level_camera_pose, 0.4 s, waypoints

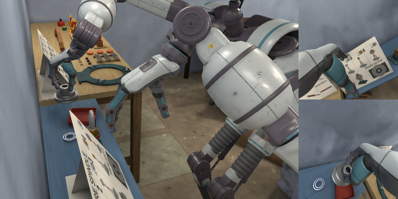R -324 490 986, 1 100 1, -92 0 40, 35, tips 22 29 153, 33 85 155, 9 85 154. L -11 370 576, 0 100 0, 92 0 39, 119, tips 22 14 152, 30 -130 154, 6 -130 154. Base. Camera 703, 2 48 88, 100 -4 0
R419623497501600501408500540035t500500500i500500500m500500500 L497593394500600500592500539119t500500500i500500500m500500500 B500500500

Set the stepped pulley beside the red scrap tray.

R398647521500600501408500540020t502527492i498487497m500488496 L498593394
